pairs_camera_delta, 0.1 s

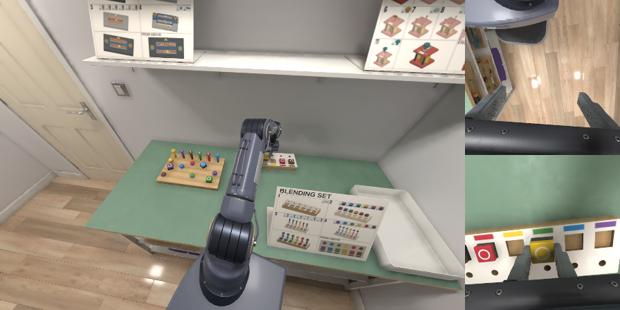R 213 9 982, 1 70 71, -99 -7 8, 33. L -365 457 248, 0 70 72, -39 66 -64, 110. Base. Head -67 46. Camera 1606, 0 -70 -72

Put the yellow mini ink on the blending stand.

R: position x=+43 y=+4 z=+14 rotation rx=+0.4 ry=-0.7 rz=-0.6 grip=-11 | L: position x=+0 y=+0 z=+0 | head pan=+0.1 tilt=+0.0
